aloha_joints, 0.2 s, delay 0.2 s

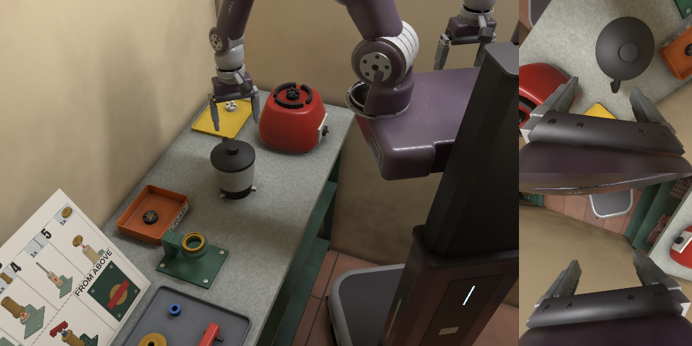R joints -29 -5 26 137 0 22 29, 245 -85 280, 0 0 -100, 0 100 0, 94. L joints 54 27 34 97 -11 28 -36, 247 479 175, -12 -2 -99, -13 99 0, 94. Torso joints 825. Base. Camera -675 501 899, 71 -6 -71, -12 -99 -4
[0.941, 0.476, 0.593, 1.684, -0.195, 0.483, -0.635, 1.00, -0.509, -0.080, 0.453, 2.386, 0.000, 0.383, 0.509, 1.00, 0.825, 0.000, 0.000, 0.000]

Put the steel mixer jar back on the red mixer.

[1.008, 0.549, 0.593, 1.616, -0.248, 0.489, -0.595, 1.00, -0.508, -0.081, 0.453, 2.387, -0.002, 0.383, 0.510, 1.00, 0.825, 0.000, 0.000, 0.000]
